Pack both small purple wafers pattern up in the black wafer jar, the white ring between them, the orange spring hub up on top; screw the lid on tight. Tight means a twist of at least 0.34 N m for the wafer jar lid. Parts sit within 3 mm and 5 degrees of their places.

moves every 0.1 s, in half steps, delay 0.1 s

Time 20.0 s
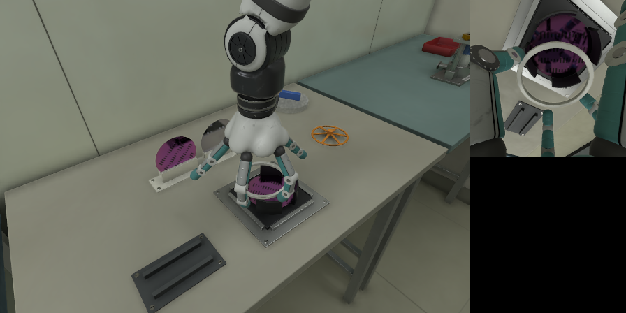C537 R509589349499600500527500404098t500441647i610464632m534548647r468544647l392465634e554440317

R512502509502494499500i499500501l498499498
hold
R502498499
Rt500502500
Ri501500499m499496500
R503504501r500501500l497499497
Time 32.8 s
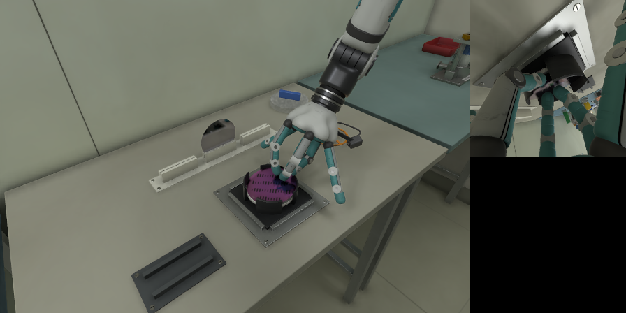C537 R524595360454582467434443452017t500483646i611464631m509513647r490513647l388464630e573451345

R509508504503500496500i503499497
R509506504t500501500l498499498
Ri502500498
R504500500
Rl500500499
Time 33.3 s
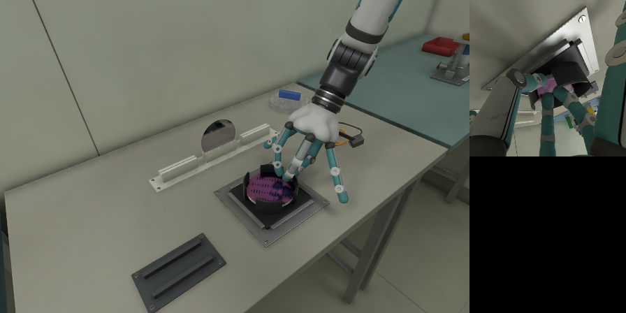C537 R526597362456584468432445451016t500484646i612464630m509513647r490513647l387463629e573451345

hold
R502496499i503499497
R502486499l496499497
R502474499l496499496
R503456501
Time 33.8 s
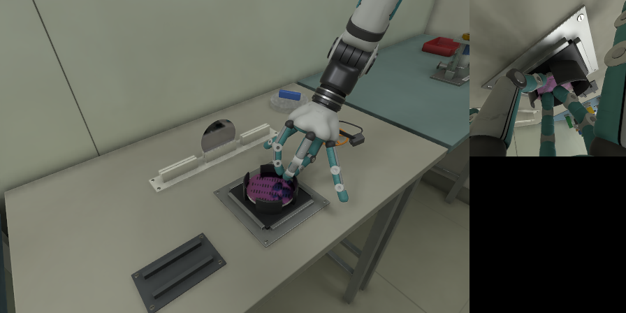C537 R526595362456584468432445451016t500484646i611464631m509513647r490513647l389464631e573450345

R506446503502498499500t500498500m501501500r499501500l499499499
R518454520505496493500t500495500m503504500r497504500
R529472537508494489500t500494500m504505500
R543488559510492485500t500496500m503504500
R555496573515490481500r499502500
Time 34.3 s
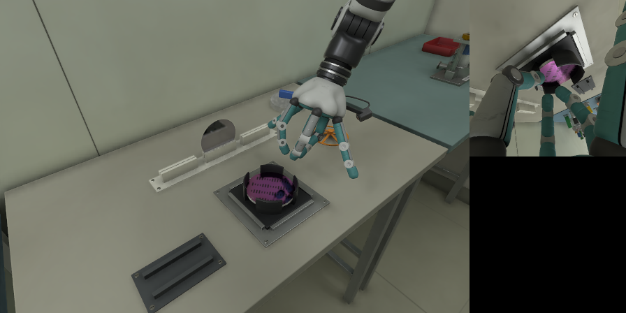C537 R530586367462587470431451446025t500479646i612464630m512516647r488516647l387463629e577442340

R562500580518488479500
R562504580520486478500
R562508580520486478500
R560512581520488478500
R562516580521488480500
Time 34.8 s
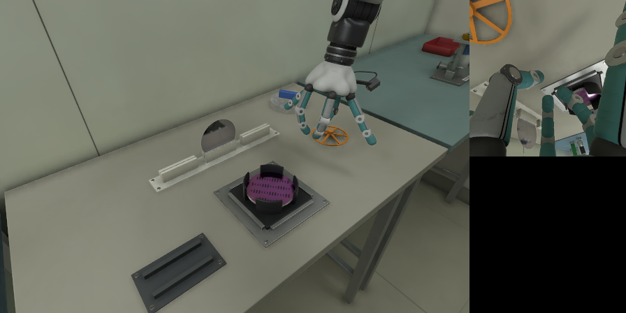C537 R546587389482597482431475432028t500478646i612464630m513518647r487518647l387463629e581444343

R561520579521488480500
R554522571520488482500
R547520561517490486500
R533514541512494489500
R520508525508496493500
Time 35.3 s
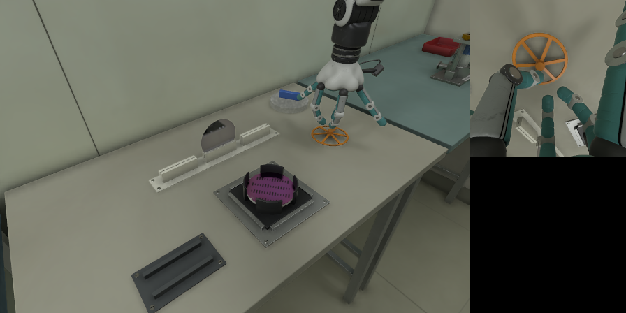C537 R560593409498600497436496423028t500478646i612464630m513518647r487518647l387463629e583450349

R510502510505498497500
hold
hold
hold
R500508500
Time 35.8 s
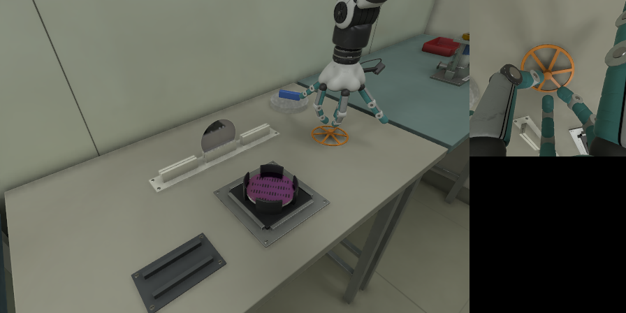C537 R562593411500600500437500423028t500478646i612464630m513518647r487518647l387463629e584451350

R500520500
R499530498
R501534497500502500500t500501500i501499499m499498500r501498500
R502530499t500505500m497496500r503496500
R502522499t500508500m497496500r503496500
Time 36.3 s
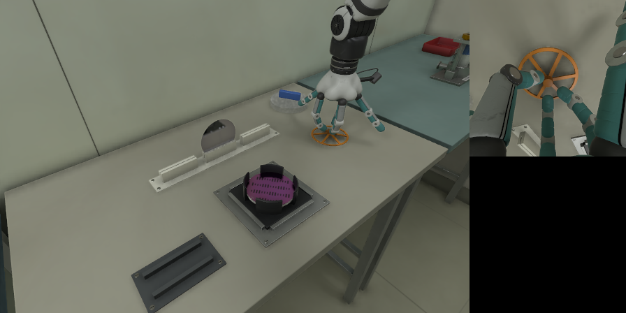C537 R562600411500600500436500423026t500479646i612464630m513517647r488517647l387463629e583455352

R502510499t500505500m497495500r503495500
Rt500505500m497495500r503495500
Rt500501499m499499499r501499499
Rt500504498i499501501m498498498r502498498l501501501
Rt500507496i496502504m497496496r503496496l504502504
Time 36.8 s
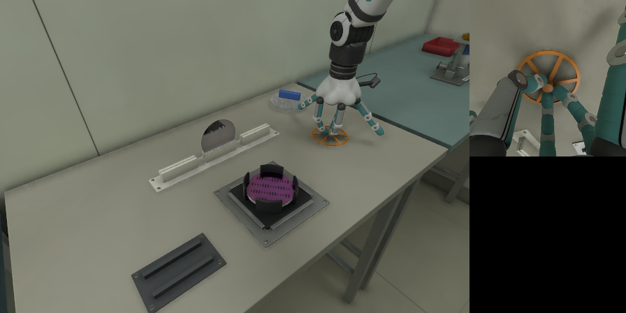C537 R562602411500600500436500423014t500485647i613463629m509512647r491512647l387463629e582458353

Rt500508496i493502506m496495496r504495496l507502506
R501496497t500507496i494502505l506502505
R501486497i494502505r503495497l506502505
R497474495500498500500i494502505l506502505
R488460482500496500500i494502505l506502505
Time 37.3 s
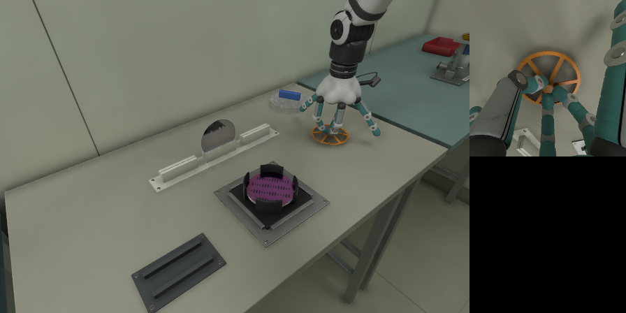C537 R562601411500600500436500423012t500487645i605466636m508512645r492511645l395466636e582457353

R473450467500492500500
R457450446500488500500
R443456428500484500500
R437462421500482500500
R436466419500480500500
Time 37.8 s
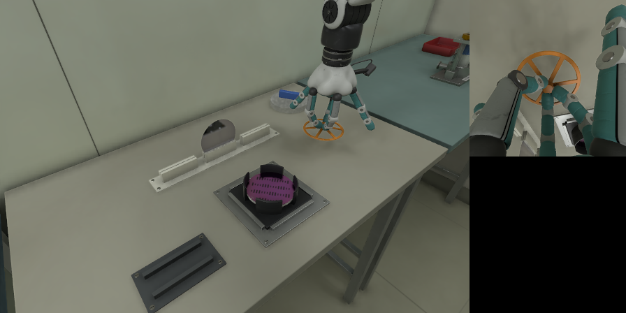C537 R551589398500600501444500417012t500487645i600468640m508512645r492511645l400468640e579446344

R436472419498480501500
R436480419498482501500
R433488418498482501500
R432494416500480500500
R433500418500480500500
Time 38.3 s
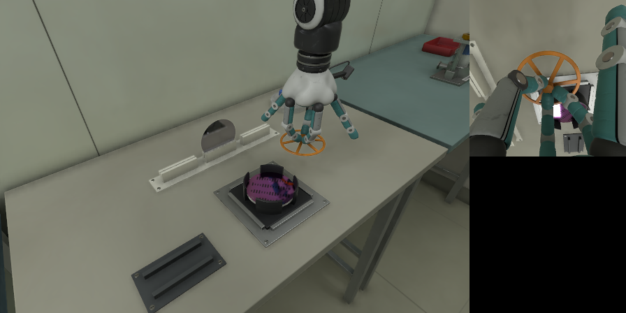C537 R533584376500600500460500408012t500487645i600468640m508512645r492511645l400468640e570438331

R436508419498482501500
R441512425498482501500
R450512434498484501500
R465508453498490501500
R479504470498494501500
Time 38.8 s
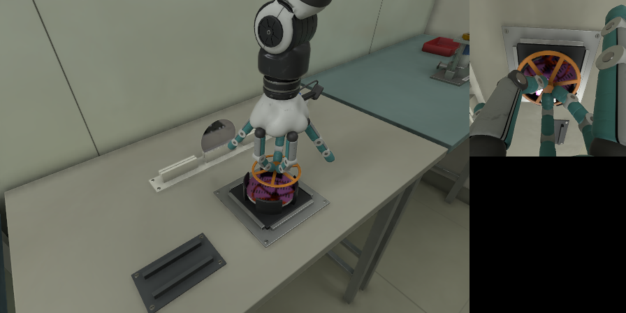C537 R517587357500600500475500403012t500487645i600468640m508512645r492511645l400468640e560437321

R491502487
hold
R503498501501500502500
hold
hold
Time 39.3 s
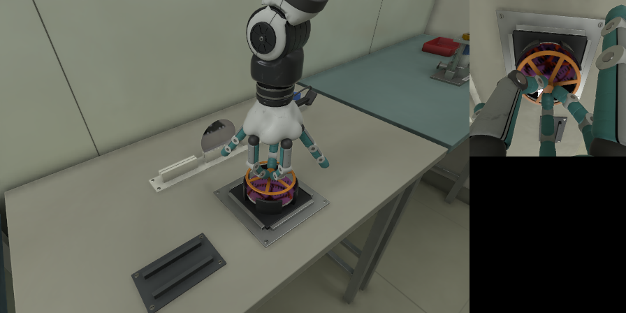C537 R515587354500600500477500403012t500487645i600468640m508512645r492511645l400468640e558438320

Rm498495498r504496498
hold
hold
R503496501
hold
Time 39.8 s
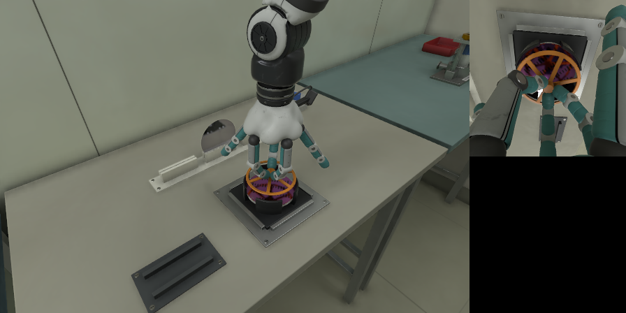C537 R515587354500600500477500403012t500487645i600468640m509511646r492512646l400468640e558438320

hold
hold
R504508500
R504518500
R503524501
R502526499
